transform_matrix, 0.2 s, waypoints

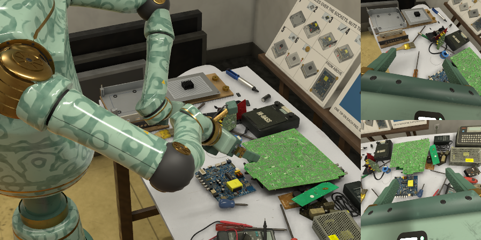R 515 -8 251, 69 34 -64, 45 -90 0, 110. L 367 226 224, 30 77 -56, 93 -37 0, 110. Base. Camera 192 -1193 1159, 12 82 -56, 99 -14 0
right matrix: 0.572 0.445 0.689 0.515 0.282 -0.895 0.345 -0.008 0.770 -0.002 -0.638 0.251; gripper: 0.110
left matrix: 0.202 0.931 0.305 0.367 0.525 -0.366 0.769 0.226 0.827 0.004 -0.562 0.224; gripper: 0.110
base: 0.000 0.000 0.000

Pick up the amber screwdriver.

right matrix: 0.568 0.435 0.698 0.515 0.278 -0.900 0.335 -0.008 0.775 0.004 -0.633 0.251
left matrix: 0.202 0.931 0.305 0.366 0.524 -0.366 0.769 0.225 0.827 0.005 -0.562 0.224
base: 0.011 -0.005 0.007
